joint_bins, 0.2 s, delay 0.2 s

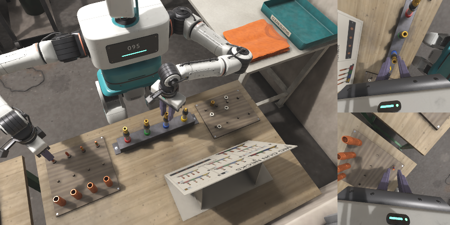R joints 129 92 -124 118 -89 95 87, 340 -438 79, 0 0 -100, -87 -49 0, 26. L joints 91 24 -77 113 96 -102 -151, 364 58 130, 0 0 -100, -87 -50 0, 27. Torso joints 353. Base. Camera 831 -149 991, -47 22 -85, 37 93 3

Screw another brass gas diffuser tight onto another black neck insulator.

128 128 128 128 128 128 128 51 128 128 128 128 128 128 128 0 128 128 128 128
